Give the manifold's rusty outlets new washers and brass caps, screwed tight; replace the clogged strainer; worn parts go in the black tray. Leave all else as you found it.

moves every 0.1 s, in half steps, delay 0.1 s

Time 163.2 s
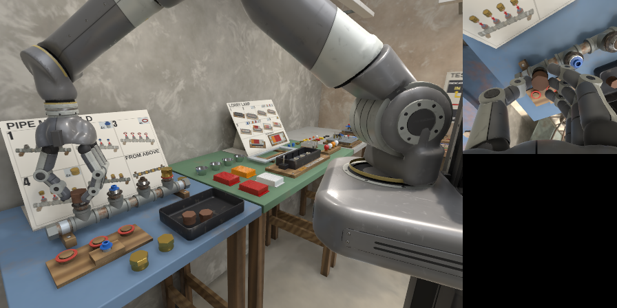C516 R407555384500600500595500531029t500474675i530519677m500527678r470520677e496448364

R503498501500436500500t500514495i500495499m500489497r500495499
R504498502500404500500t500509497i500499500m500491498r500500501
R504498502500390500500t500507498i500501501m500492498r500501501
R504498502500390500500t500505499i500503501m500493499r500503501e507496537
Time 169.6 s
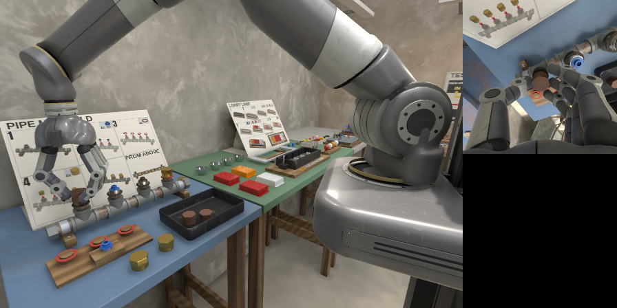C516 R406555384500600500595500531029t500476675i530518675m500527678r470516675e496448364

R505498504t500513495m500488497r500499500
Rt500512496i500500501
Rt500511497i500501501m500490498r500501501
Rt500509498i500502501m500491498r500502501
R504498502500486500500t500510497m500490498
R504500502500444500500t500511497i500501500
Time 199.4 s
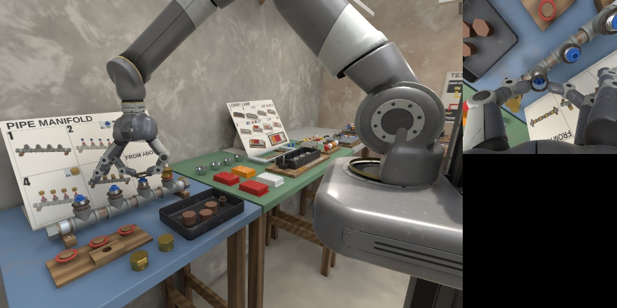C516 R433557414500600500400500492029t500472658i530613666m500524660r470613666e515437391

R546474492500476500500
R572484489500472500500
R591500485500472500500
R601516484500472500500
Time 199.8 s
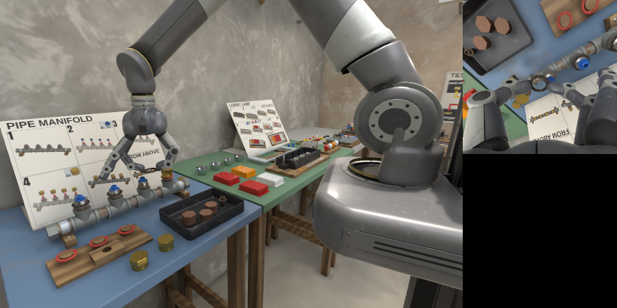C516 R445552412499600500404499472029t500472658i530613666m500524660r470613666e527428389

R597538484499472498500
R584556487499472498500
R561572490499476498500
R540576493500480500500
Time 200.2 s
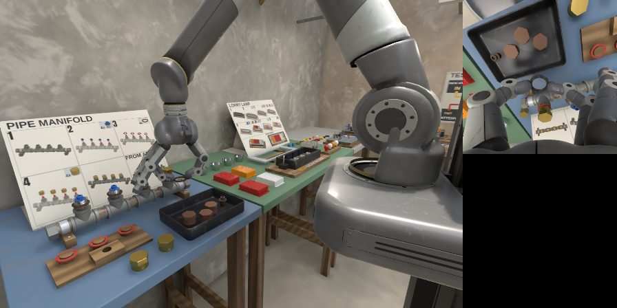C516 R464560409499600500411499454029t500472658i530613666m500524660r470613666e534425388

R520564498500486500500
R506548499502492499500
R502536499
R500530500500500500500t500501500
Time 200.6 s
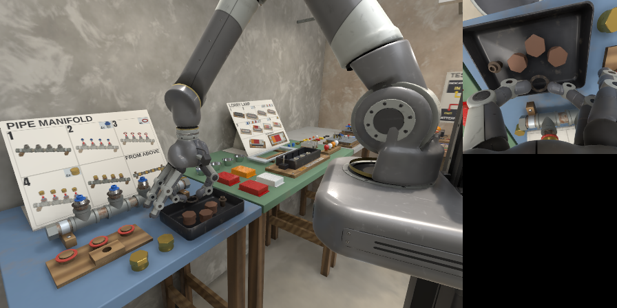C516 R469575408500600500417500444029t500472658i530613666m500524660r470613666e528429392

R500516500m500499500
R500506500t500499500m500501500
Rt500498500m500503500
Rt500496500m500504500
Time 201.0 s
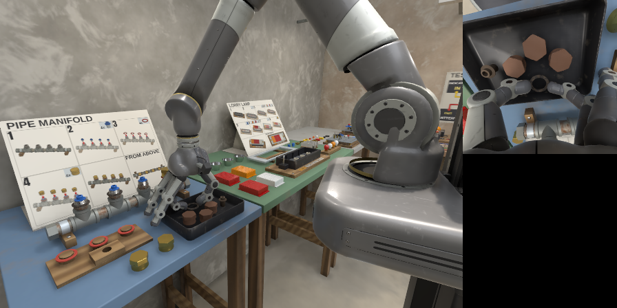C516 R469578408500600500417500444029t500472658i530613666m500524660r470613666e527430393

Ri500503498m500505500r500503498
Ri500507494m500503500r500507495
Ri500509493r500509493
Ri500508493r500508494
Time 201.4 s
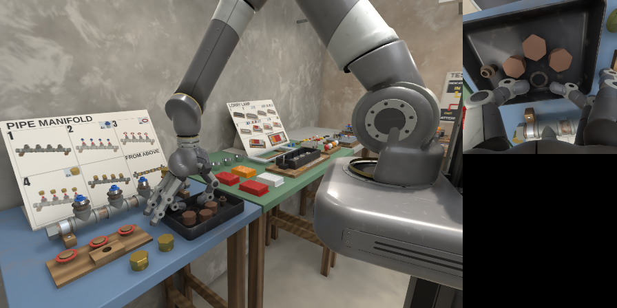C516 R469578408500600500417500444037t500469658i530617663m500529660r470617663e527430393

Ri500506495r500505495
Rr500503497
Rr500502498
Rt500501500
